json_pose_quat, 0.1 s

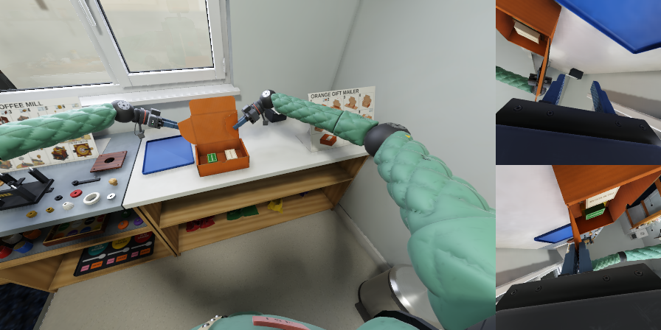R 887 17 924, -28 80 -52, -96 -25 14, 5. L 890 306 939, 37 -77 -52, 85 50 -15, 50. Base. Camera 148 -2 1346, 73 -4 -68, -6 -100 0
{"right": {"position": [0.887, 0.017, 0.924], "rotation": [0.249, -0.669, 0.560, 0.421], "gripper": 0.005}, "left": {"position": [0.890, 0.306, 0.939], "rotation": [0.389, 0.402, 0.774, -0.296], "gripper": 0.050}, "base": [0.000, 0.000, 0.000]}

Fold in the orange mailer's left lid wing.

{"right": {"position": [0.886, 0.018, 0.923], "rotation": [0.250, -0.669, 0.561, 0.419], "gripper": 0.000}, "left": {"position": [0.890, 0.305, 0.940], "rotation": [0.391, 0.402, 0.774, -0.294]}}
